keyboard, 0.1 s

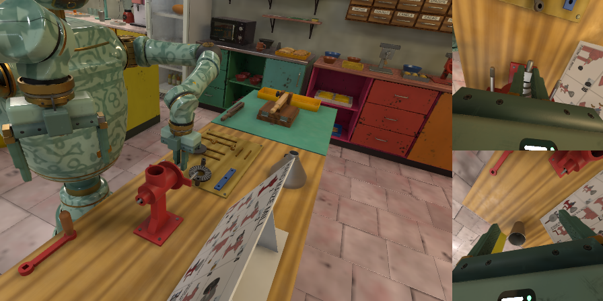R -251 282 380, 0 100 0, 82 0 57, 110. L -94 468 669, 0 100 0, 90 0 -43, 14. Base. Camera 622, 5 51 86, 99 -10 0

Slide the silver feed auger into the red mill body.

L> a1 s1 x14
